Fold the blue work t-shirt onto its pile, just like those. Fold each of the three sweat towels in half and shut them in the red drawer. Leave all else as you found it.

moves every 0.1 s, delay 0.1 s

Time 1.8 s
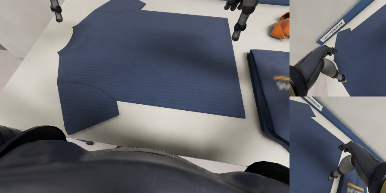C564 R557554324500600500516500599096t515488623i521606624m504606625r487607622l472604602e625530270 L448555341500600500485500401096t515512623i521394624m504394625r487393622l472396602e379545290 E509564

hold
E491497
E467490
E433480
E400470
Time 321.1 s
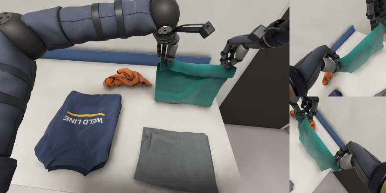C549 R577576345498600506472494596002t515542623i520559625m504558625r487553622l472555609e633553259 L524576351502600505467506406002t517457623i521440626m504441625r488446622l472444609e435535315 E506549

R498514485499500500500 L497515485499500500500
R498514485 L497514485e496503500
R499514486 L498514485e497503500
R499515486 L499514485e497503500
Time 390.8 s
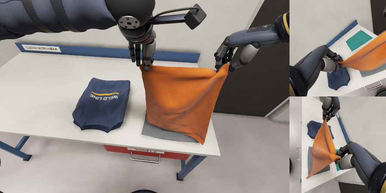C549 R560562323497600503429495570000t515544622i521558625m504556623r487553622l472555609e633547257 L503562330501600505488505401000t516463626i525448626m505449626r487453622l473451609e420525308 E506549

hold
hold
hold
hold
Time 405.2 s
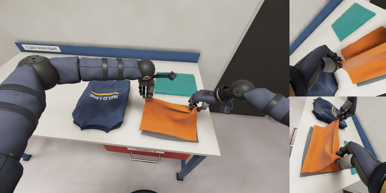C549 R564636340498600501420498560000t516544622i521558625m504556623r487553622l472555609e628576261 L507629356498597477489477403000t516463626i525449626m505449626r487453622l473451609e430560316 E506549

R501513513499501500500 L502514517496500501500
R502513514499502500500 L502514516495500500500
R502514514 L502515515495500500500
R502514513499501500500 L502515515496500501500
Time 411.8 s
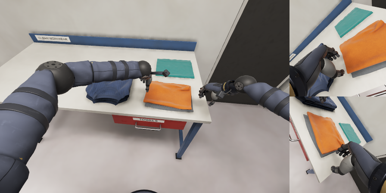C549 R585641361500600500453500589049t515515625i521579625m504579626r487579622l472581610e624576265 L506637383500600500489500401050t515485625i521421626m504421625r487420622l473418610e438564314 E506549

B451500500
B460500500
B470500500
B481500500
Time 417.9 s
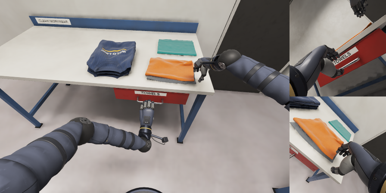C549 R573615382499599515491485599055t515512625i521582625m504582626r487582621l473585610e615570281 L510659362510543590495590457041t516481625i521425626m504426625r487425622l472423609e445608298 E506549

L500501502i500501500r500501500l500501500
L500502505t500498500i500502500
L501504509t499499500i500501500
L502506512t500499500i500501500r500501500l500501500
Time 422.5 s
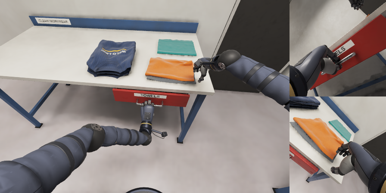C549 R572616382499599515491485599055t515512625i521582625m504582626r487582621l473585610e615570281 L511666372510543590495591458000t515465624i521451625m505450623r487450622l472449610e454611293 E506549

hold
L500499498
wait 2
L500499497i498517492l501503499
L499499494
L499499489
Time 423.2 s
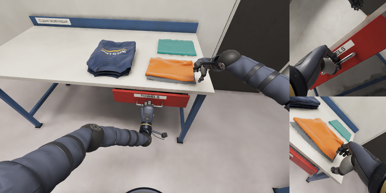C549 R572616382499599515491485599055t515512625i521582625m504582626r487582621l473585610e615570281 L511666371510542590495591458000t515465624i521451625m505450623r487450622l472449610e453611293 E506549

L498499484
L498499481
L498499479
L498499478
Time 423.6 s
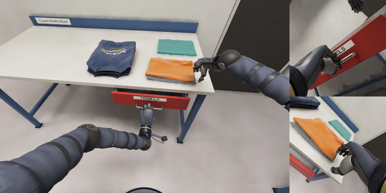C549 R572616382499599515491485599055t515512625i521582625m504582626r487582621l473585610e615570281 L510666364510543590495591458000t515465624i521451625m505450623r487450622l472449610e449612293 E506549

L497499478
L497499478
L498499478
L498499478
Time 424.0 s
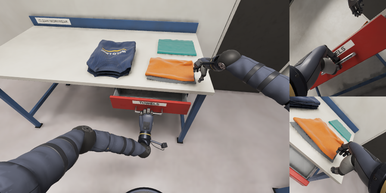C549 R572616382499599515491485599055t515512625i521582625m504582626r487582621l473585610e615570281 L509666355510543590495590458000t515465624i521451625m505450623r487450622l472449610e445614292 E506549

L497499478
L497499478
L498499478
L498499478
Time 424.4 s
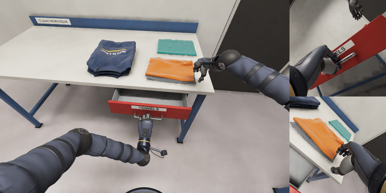C549 R572616382499599515491485599055t515512625i521582625m504582626r487582621l473585610e615570281 L508666347510543590495590458000t515465624i521451625m505450623r487450622l472449610e442615290 E506549

L497499477
L497499478
L498499478
L498499478
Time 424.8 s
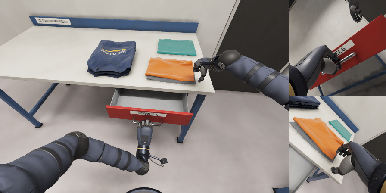C549 R572616382499599515491485599055t515512625i521582625m504582626r487582621l473585610e615570281 L507666338510543590495590458000t515465624i521451625m505450623r487450622l472449610e440617288 E506549

L497499478
L497499478
L498499480
L498499483
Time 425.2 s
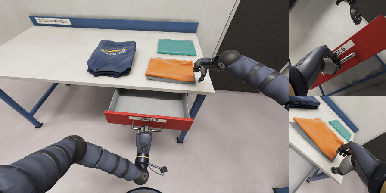C549 R572616382499599515491485599055t515512625i521582625m504582626r487582621l473585610e615570281 L506666328510543590495590458000t515465624i521451625m505450623r487450622l472449610e437619285 E506549

L498499488
L499499492
hold
hold
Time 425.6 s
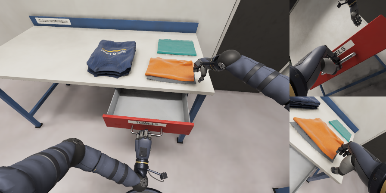C549 R572616382499599515491485599055t515512625i521582625m504582626r487582621l473585610e615570281 L506666324510543590495591458000t515465624i521451625m505450623r487450622l472449610e437620284 E506549

hold
L500499498
L499499496
L499499494e496504493
L499499493e495505491
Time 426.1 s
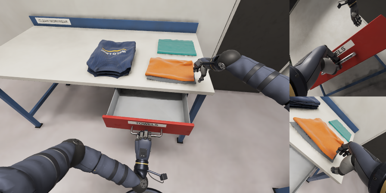C549 R572616382499599515491485599055t515512625i521582625m504582626r487582621l473585610e615570281 L506666323510542590495591458000t515465624i521451625m505450623r487450622l472449610e436621282 E506549

L499499492e495505492
L499499493e495505492
L499499493e496505492
L499499493e496504492
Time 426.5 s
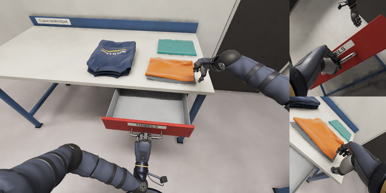C549 R572616382499599515491485599055t515512625i521582625m504582626r487582621l473585610e615570281 L505666320510543590495590458000t515465624i521451625m505450623r487450622l472449610e434623279 E506549

L499499493e496504492
L499499493e496504492
L499499493e496504492
L499499493e496505492
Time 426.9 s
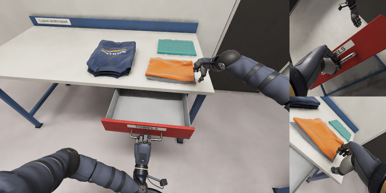C549 R572616382499599515491485599055t515512625i521582625m504582626r487582621l473585610e615570281 L505666317510543590495590458000t515465624i521451625m505450623r487450622l472449610e433624276 E506549

L499499493e496504492
L499499493e496504491
L499499493e496504491
L499499493e496504491
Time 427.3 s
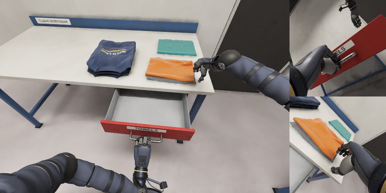C549 R572616382499599515491485599055t515512625i521582625m504582626r487582621l473585610e615570281 L505666315510543590495590458000t515465624i521451625m505450623r487450622l472449610e431626273 E506549

L499499493e497504491
L499499493e497504491
L499499493e497504491
L499499493e497503491
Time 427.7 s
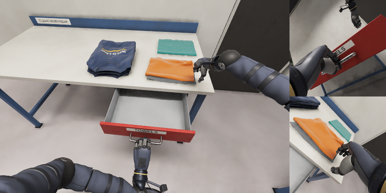C549 R572616382499599515491485599055t515512625i521582625m504582626r487582621l473585610e615570281 L505666313510543590495590458000t515465624i521451625m505450623r487450622l472449610e430627269 E506549

L499499493e497503492
L499499493
L499499493
L499499493
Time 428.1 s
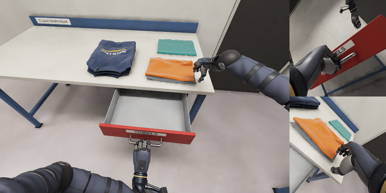C549 R572616382499599515491485599055t515512625i521582625m504582626r487582621l473585610e615570281 L504666310510543590495591458000t515465624i521451625m505450623r487450622l472449610e429628266 E506549

L499499493
L499499493
L499499493
L499499492
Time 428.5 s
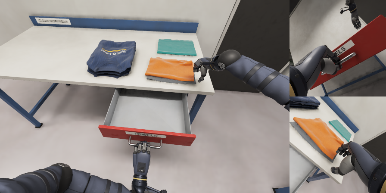C549 R572616382499599515491485599055t515512625i521582625m504582626r487582621l473585610e615570281 L504666308510543590495590458000t515465624i521451625m505450623r487450622l472449610e428629265 E506549

L499499492e497503490
L499499493e496503487
L499499493e497503490
L499499493
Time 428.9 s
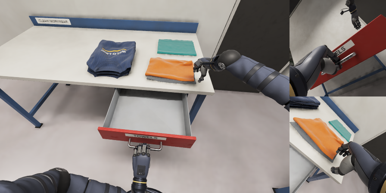C549 R572616382499599515491485599055t515512625i521582625m504582626r487582621l473585610e615570281 L504666305510543590495590458000t515465624i521451625m505450623r487450622l472449610e427630261 E506549

L499499493
L499499493
L499499493
L499499493
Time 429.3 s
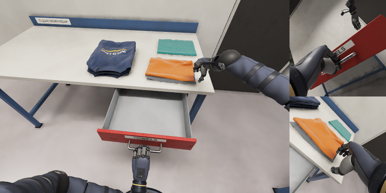C549 R572616382499599515491485599055t515512625i521582625m504582626r487582621l473585610e615570281 L503666303510543590495590458000t515465624i521451625m505450623r487450622l472449610e427630260 E506549

L499499493
L499499493
L499499493
L499499493
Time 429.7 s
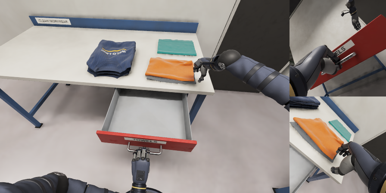C549 R572616382499599515491485599055t515512625i521582625m504582626r487582621l473585610e615570281 L503666300510543590495591458000t515465624i521451625m505450623r487450622l472449610e427630259 E506549

L499499492e498502490
L499499492e497502487
L499499493e498502490
L499499493
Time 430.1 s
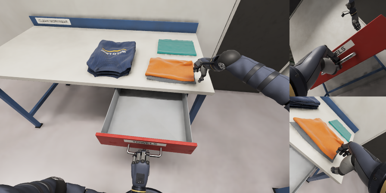C549 R572616382499599515491485599055t515512625i521582625m504582626r487582621l473585610e615570281 L503666298510543590495590458000t515465624i521451625m505450623r487450622l472449610e426631255 E506549

L499499493
L499499493
L499499493
L499499493
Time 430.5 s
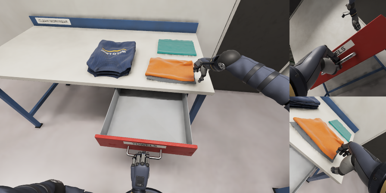C549 R572616382499599515491485599055t515512625i521582625m504582626r487582621l473585610e615570281 L503666295510543590495590458000t515465624i521451625m505450623r487450622l472449610e426632253 E506549

L499499493
L499499493
L499499493e498502490
L499499492e497502487
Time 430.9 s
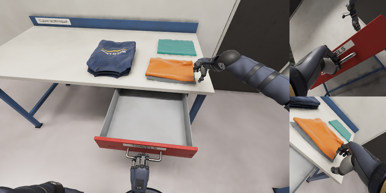C549 R572616382499599515491485599055t515512625i521582625m504582626r487582621l473585610e615570281 L502666293510543590495590458000t515465624i521451625m505450623r487450622l472449610e425632251 E506549

L499499493e498501490
hold
hold
hold
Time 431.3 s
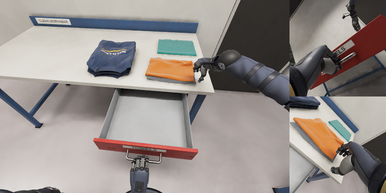C549 R572616382499599515491485599055t515512625i521582625m504582626r487582621l473585610e615570281 L502666291510543590495591458000t515465624i521451625m505450623r487450622l472449610e425632249 E506549

Lt501484494i499508496m500502499r500502499l500502499
Lt501500500i500501500m500500501r500500501l501500500
Lt500501500i500498500m500498500r500498500l500498500
Lt500502500i500497500m500497500r500497500
Lt500502500i500494501m500496500r500495500l501499499
Lt500506500i501486501m500490501r501493499l499489500
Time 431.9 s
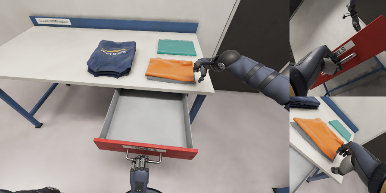C549 R572616382499599515491485599055t515512625i521582625m504582626r487582621l473585610e615570281 L502665291510542590495591458006t515469624i521449626m505447623r487447622l472447610e425632249 E506549

Lt500512499i500478499m500485501r500481500l500484500
Lt500509499i500484497m500487501r500484500l500487500
Lt500502500i499491498m499491501r500490500l501492500
Li500499501l500495500
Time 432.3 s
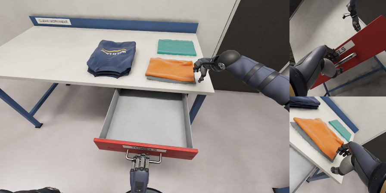C549 R572616382499599515491485599055t515512625i521582625m504582626r487582621l473585610e615570281 L502666291510543590495590458033t515479624i521430624m505433625r488430622l473432610e425632249 E506549

Li500501501
hold
hold
L499498493t500501500i500499500m500499500r500499500l500498500
L498495486t500503500i500496500m500496500r500496500l500496500
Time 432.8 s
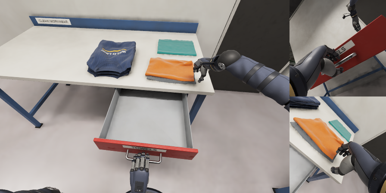C549 R572616382499599515491485599055t515512625i521582625m504582626r487582621l473585610e615570281 L502665291510542590495591458030t515476624i521431625m504431625r488430622l472429610e424632248 E506549

L498490482500501500500m500497500
Rt500499500i500501500 L498486482499503500500t500503500m500497500
L497483489498508501500
L496481498497512502500t500502500i500498500m500498500r500498500l500498500
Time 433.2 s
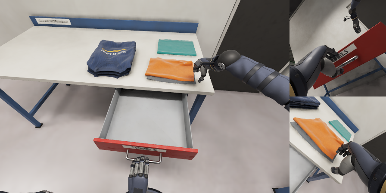C549 R572616382499599515491485599056t515511625i521582625m504582626r487582621l473585610e615570281 L501661284514544589494590457037t515479624i521427625m504427625r488427622l473425610e419631247 E506549

L496480502496514502500
L496479502495514501500t500502500m500498500
L495477503496514501500
Rr500501500 L495477503496514502500t500502500i500498500m500498500r500498500l500498499
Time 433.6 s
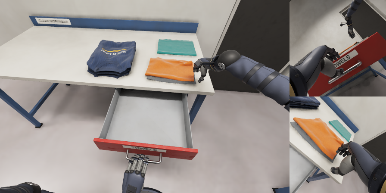C549 R572616382499599515491485599057t515511625i521583625m504582626r487582621l473585610e615570281 L500652284530550581482587453041t515481624i521425625m504425625r488425622l473423610e405623254 E506549

L495478504496514502500e472475521
L495477504496515501500t500502500m500498500l500498500
L496477505496514501500
Rm500501500 L496478506495511502500t500502500i500498500m500498500r500498500l500498500
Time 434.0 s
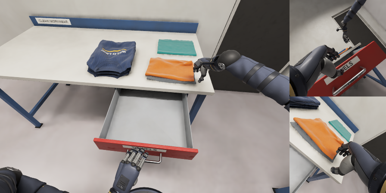C549 R572616382499599515491485599057t515511625i521583625m504582626r487583621l473585610e615570281 L499642285545556570469583453045t515483624i521424625m504423625r488423622l473421609e393611262 E506549

L497476512494506504500
R500500501 L499474521493501505500t500503500i500497500m500498500r500497500l500497500
L501474531492499506500t500502500l500498500e495483519
R499500502t500499500l500501500 L502474540492498506500t500503500i500497500m500498500r500497500l500498500e499481526
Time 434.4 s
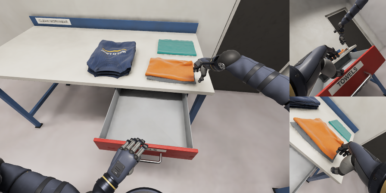C549 R573616383499599515492485599057t515511625i521583625m504583626r487583621l473585610e615570281 L498632292546566560461575447049t515485624i521421625m504421625r488421622l473418609e388603268 E506549

R499500502 L502475545492498506500e501479529
R499500502 L503478547492498506500t500502500i500498500m500498500r500498500l500498500e504477531
L504484545492498506500e507478531
R500499502i500501500r500501500 L505489543492497505500t500502500m500498500r500499500
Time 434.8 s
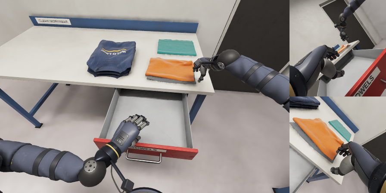C549 R572616383499599515491485599058t515510625i521583625m504583626r487583621l473586610e614570282 L499622312538576553456565438054t515487624i521419625m504419625r488418622l473416609e390593281 E506549

R500500503500501500500 L505493542492496505500t500501500
R500500503 L505494542492494504500t500501500i500499500r500499500l500499500
R500500503500501500500 L506494542492494504500e517485525
R499500503501501500500 L506495542492494504500t500501500m500499500r500499500e518483525
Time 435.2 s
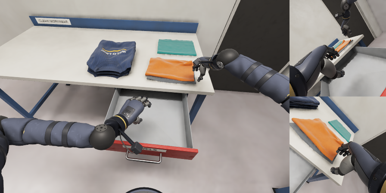C549 R572616384499599515492485599058t515510625i521583625m504583626r487584621l473586610e614570282 L501620328530584546456555429056t515488624i521418625m504418625r488418622l473415609e394589289 E506549

R499500504501502500500 L507496543493494504500e518485523
R500501504m500501500 L507496543493494504500i499499500r500499500e520486522
R500501504500501500500 L507496544492494504500e522486521
R499501504500501500500 L507497544492494504500t500501500i500499500r500499500l500499500e523487519
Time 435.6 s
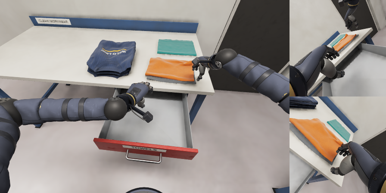C549 R572616386499599515495485599058t515510625i521583625m504583626r487584621l473586610e612571284 L504617349520591537460542418057t515489624i521417625m504417625r488417622l473414609e405580302 E506549

R499501505 L507497544493494504500e525487518
R499501505500501500500t500499500i500501500l500501500 L507497544493494503500t500501500i500499500m500499500r500499500e526487517
R499501505500502500500 L508498543493494503500e529486517
R499501506 L508498543493494504500
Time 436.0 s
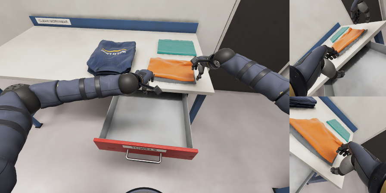C549 R572617388499599515496485599059t515510625i521583625m504584626r487584621l473586610e610571285 L506617366513595528465531411058t515490624i521417625m504417625r488416622l473413609e413576308 E506549

R499502506501501500500 L508500542495495503500
R498504506501502500500 L508502541497496502500
R496507507 L508506541498497501500
R494510508500502500500 L509510540498498501500
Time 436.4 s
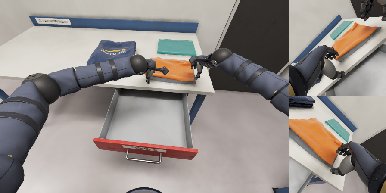C549 R571618391500599516499484599060t515510625i521584625m504584626r487584621l473587610e607572288 L510617386506598520471520406059t515490624i521416625m503416625r488415622l473413609e431572314 E506549

R494512509 L509513537498498501500
R494513508501501500500 L509513534499498501500
R496510506 L507511526500498500500
R497506504501501500500 L505508516
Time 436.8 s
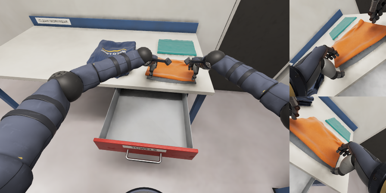C549 R568623395500599517501483599060t515510625i521584625m504584626r487584621l473587610e602574290 L514623402505599516474517405059t515490624i521416625m503416625r488415622l473413609e448572315 E506549

L502504507
hold
hold
hold
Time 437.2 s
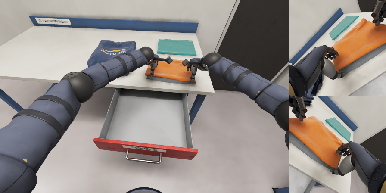C549 R568624396500599517501483598060t515510625i521584625m504584626r487584621l473587610e602575290 L515624405505599516474517405059t515490624i521416625m503416625r488415622l473413609e451572315 E506549

hold
hold
R500501500m500501500r500501500 L500502501t500501500i500499500m501499500r500499500l500499500
R500503501500501499500t500498500i500502500m500502500r500502500l500501500 L500504502t500502500i500498500m501498500r500498500
R500506502 L501506502m500498500l500499500
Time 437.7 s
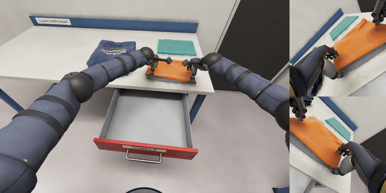C549 R568624396500598517501483598060t515510625i521584625m504584626r487584621l473587610e601575291 L515625405505598517474517405060t515490624i521416625m504416625r488415622l473413609e452573315 E506549

R500509503500501500500t500497500i500503500m500503500r500503500l500502499 L501508502501500500500t500503500i500498500m500497500r500498500
R500510502501501500500m500502500 L501510502i500498500m500498500
R499510502 L501510501
R499510501501501500500 L500510501l500499500
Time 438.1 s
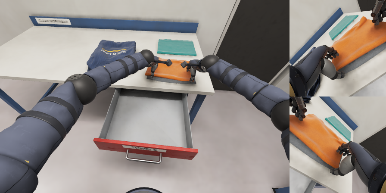C549 R568628397501598518503482598066t515507625i521587625m504587626r487587621l473586610e600577291 L516629406505598517474518405065t515493624i521413625m504413625r487413622l473412609e454575315 E506549

R500511500 L500510500501500500500e503502500
R501510500l499504499 L500510500
R500509500 L500509500l500499500
R500507500 L500508499
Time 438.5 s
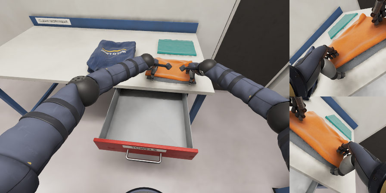C549 R568633397501598518504482598066t515507625i521587625m504587626r487588621l473587610e598579291 L516633406505598518474519405066t515494624i521413625m504413625r487413622l473411609e455576314 E506549

R500505500 L499505500
hold
hold
hold
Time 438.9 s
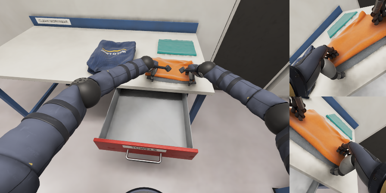C549 R568635397501598518504481598066t515506625i521587625m504587626r487588621l472590609e598580291 L516635406505598518474519405066t515494624i521413625m504413625r487413622l473410609e455577314 E506549

L500500500
R500502500 L500502500
R500503500 L501503500
R500503500 L501504501
R500503501 L500504501
R500503501 L500504500
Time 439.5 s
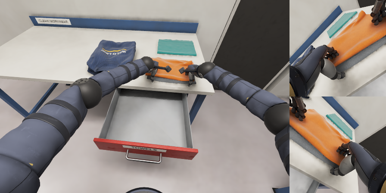C549 R568635397501598519504481598066t515506625i521587625m504587626r487588621l472590609e598580291 L516636407505598518474519405066t514494624i521413625m504413625r487413622l473410609e457577314 E506549

Rt500501500i500498500m500499500r501494500l500494500 L500505501t501497500i500502500m500501500r500505500l500506500
R500504500t501511500i500494500m500497500 Lt501489500i500506500m500503500
Rt501522498i499488500m500494499 Lt502480499i500510500m500505500r500505500
R500504501t502530496i499485499m500491499r500497500l500498500 L499505501t502476497i500512499m500507499r500503500l500502500
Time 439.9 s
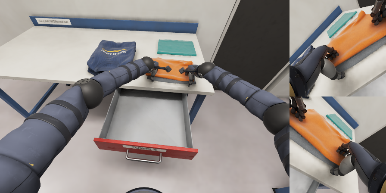C549 R568636398501598519504481598064t515507625i521586625m504586625r488584621l473584609e598580292 L516636407505598518474519405063t514492624i521414625m504414625r487416622l473416609e458577314 E506549

R500504501t501518497m500491499r500494500l500494500 L499505501t500504500i501500500m500502500r500499500l500499500
Rt499486501i500505500m500500501r500502500l500502500 Li500497500m500501501
Rt498475502i501509500 Li500495500
Rt499478502i501510501m500504501r499506500 Lt499509501
